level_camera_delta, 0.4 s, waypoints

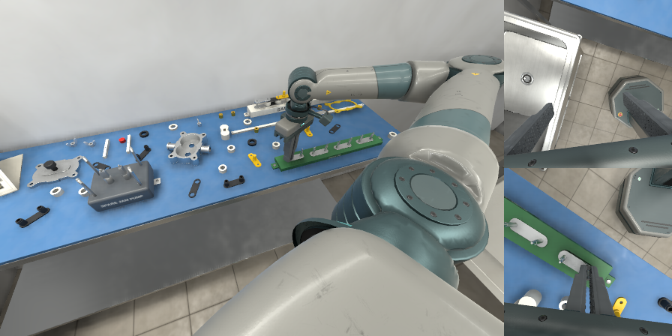R 128 511 488, 0 100 0, -72 0 -69, 7. L -617 239 -124, 0 100 0, 72 0 70, 128. Base. Head -44 49. Camera 546, 0 76 65, 100 0 0

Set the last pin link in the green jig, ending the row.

R500505500500500500493 L500500500500500500500 B500500500 E501500
